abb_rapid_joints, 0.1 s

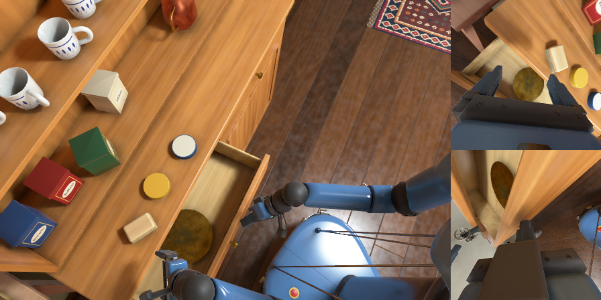R joints -34 -8 102 23 -54 57, 413 92 822, 36 62 -70, -35 -61 -71, 0. L joints 19 2 128 0 -95 -154, 499 362 992, 54 19 -82, 64 -73 25, 94. Torso joints 695. Camera 323 235 1950, 25 -26 -93, -79 -61 -4
T_ROB_R: MoveAbsJ [-33.9,-7.8,101.5,22.9,-53.7,57.2], vmax, fine, tool0;
T_ROB_R: g_MoveTo 0.0;
T_ROB_L: MoveAbsJ [19.3,2.1,127.9,0.0,-95.0,-153.9], vmax, fine, tool0;
T_ROB_L: g_MoveTo 94.0;
Set_torso [695.0];

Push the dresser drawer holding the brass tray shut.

T_ROB_R: MoveAbsJ [-33.1,-2.3,93.5,21.4,-45.0,61.1], vmax, fine, tool0;
T_ROB_R: g_MoveTo 0.2;
T_ROB_L: MoveAbsJ [19.3,2.4,127.5,0.0,-95.0,-154.0], vmax, fine, tool0;
